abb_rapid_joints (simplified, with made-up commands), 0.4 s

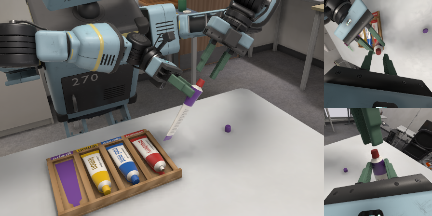R joints 141 1 -101 109 -142 73 -110, 514 148 179, 84 39 -38, 54 -69 48, 36. L joints -50 131 107 91 123 -88 -153, 519 189 232, -1 -58 -81, 38 75 -54, 31. Torso joints 383. Base. Camera 1117 -204 553, -78 35 -51, 43 90 -5
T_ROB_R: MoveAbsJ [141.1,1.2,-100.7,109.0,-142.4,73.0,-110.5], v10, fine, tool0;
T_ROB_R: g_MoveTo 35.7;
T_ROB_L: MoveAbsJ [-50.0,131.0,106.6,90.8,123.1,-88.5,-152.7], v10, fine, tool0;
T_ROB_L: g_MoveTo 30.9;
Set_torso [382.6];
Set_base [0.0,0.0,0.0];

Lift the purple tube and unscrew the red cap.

T_ROB_R: MoveAbsJ [141.0,1.4,-100.8,109.4,-143.1,73.1,-110.1], v10, fine, tool0;
T_ROB_R: g_MoveTo 29.7;
T_ROB_L: MoveAbsJ [-50.4,131.0,106.3,91.3,122.8,-87.7,-152.7], v10, fine, tool0;
Set_base [0.0,0.1,0.0];
